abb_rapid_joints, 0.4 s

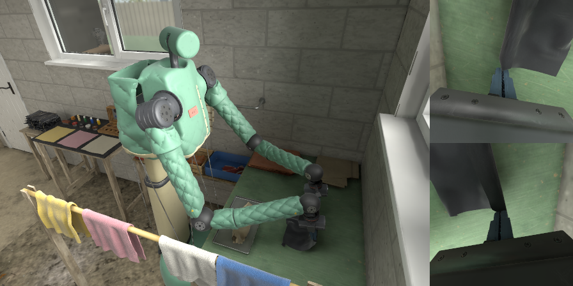R joints 19 7 -16 93 9 -97 -74, 796 -163 920, 21 0 -98, 98 0 21, 2. L joints 30 16 -41 91 23 -93 -51, 796 59 920, 22 0 -98, -98 0 -22, 2. Torso joints 944. Base. Camera 729 -1071 1974, -35 77 -53, 92 38 -6
T_ROB_R: MoveAbsJ [18.8,6.9,-15.7,93.5,8.6,-97.4,-74.0], vmax, fine, tool0;
T_ROB_R: g_MoveTo 1.5;
T_ROB_L: MoveAbsJ [29.5,15.8,-41.1,90.7,22.6,-92.9,-50.5], vmax, fine, tool0;
T_ROB_L: g_MoveTo 2.3;
Set_torso [943.9];
Set_base [0.0,0.0,0.0];

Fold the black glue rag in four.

T_ROB_R: MoveAbsJ [21.2,6.5,-15.9,88.9,8.7,-96.0,-74.3], vmax, fine, tool0;
T_ROB_R: g_MoveTo 2.9;
T_ROB_L: MoveAbsJ [31.3,14.7,-41.2,86.1,23.1,-91.5,-51.9], vmax, fine, tool0;
T_ROB_L: g_MoveTo 4.1;
Set_base [0.1,0.0,0.0];
